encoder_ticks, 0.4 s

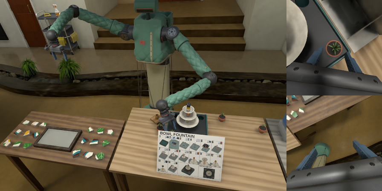R joints -23 119 23 100 115 -83 19, 700 -578 542, 0 0 -100, 0 -100 0, 110. L joints 48 50 -58 96 -146 92 93, 838 428 122, 28 41 -87, 81 -58 -1, 67. Torso joints 811. Base. Camera 1815 702 1263, -71 -34 -62, -37 92 -9
1789,3398,2308,3181,3362,1104,2268,110,2593,2611,1385,3142,389,3093,3105,67,811,0,0,2048

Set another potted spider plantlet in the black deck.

1787,3398,2308,3181,3361,1106,2268,110,2583,2594,1405,3212,472,3158,3157,80,813,0,0,2048
